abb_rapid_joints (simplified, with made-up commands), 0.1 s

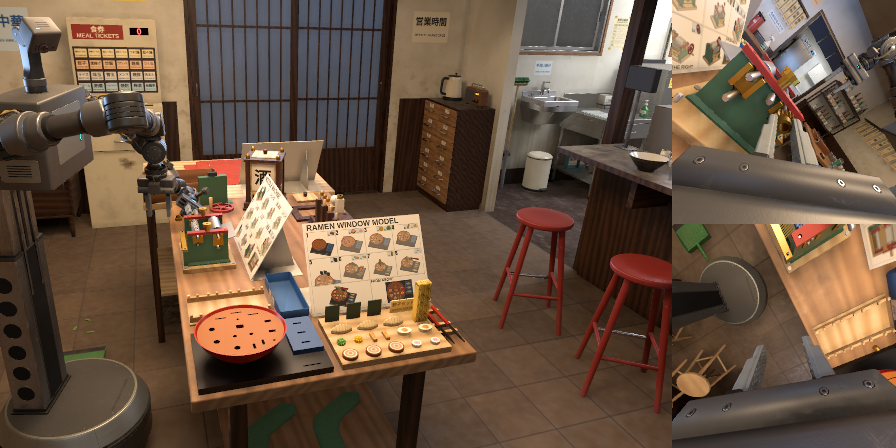R joints 107 17 -110 121 -68 7 102, 430 -120 282, -1 1 -100, 100 0 -1, 49. L joints 36 55 -91 80 22 53 -86, 458 247 131, 26 -96 0, -74 -20 64, 19. Torso joints 863. Base. Camera 886 -1792 941, 7 92 -38, 100 -5 4
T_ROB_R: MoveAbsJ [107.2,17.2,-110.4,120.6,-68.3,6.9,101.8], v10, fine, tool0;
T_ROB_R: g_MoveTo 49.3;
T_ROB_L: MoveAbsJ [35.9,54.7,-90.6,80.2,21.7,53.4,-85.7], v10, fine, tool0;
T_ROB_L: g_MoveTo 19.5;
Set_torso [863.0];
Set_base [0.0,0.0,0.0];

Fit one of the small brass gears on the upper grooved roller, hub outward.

T_ROB_L: MoveAbsJ [36.4,54.1,-90.9,80.1,21.3,53.1,-85.9], v40, fine, tool0;
T_ROB_L: g_MoveTo 0.3;
